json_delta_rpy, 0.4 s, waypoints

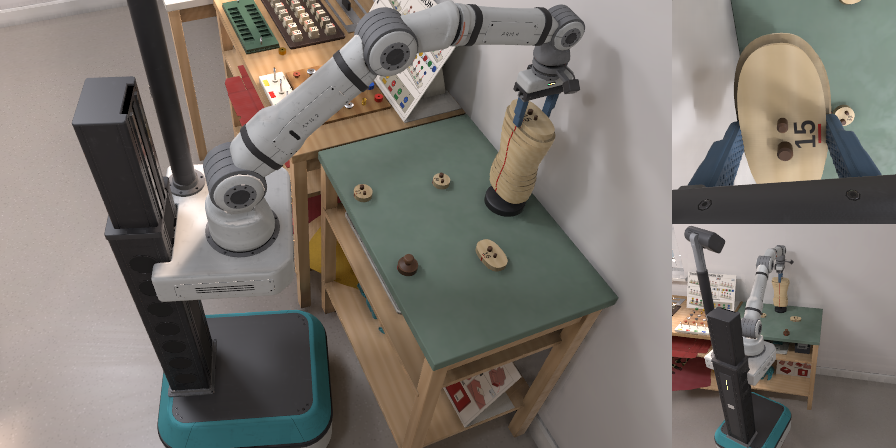R 722 144 282, 0 0 -100, -96 -29 0, 63. Base. Camera 183 -897 1156, 6 65 -76, 100 -8 1

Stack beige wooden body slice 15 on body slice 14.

{"arm": {"position": {"x": 0.0, "y": 0.0, "z": -4.0}, "grip": 0.47}, "base": {"forward": 0.4, "left": 0.0, "turn_left": 0.1}}
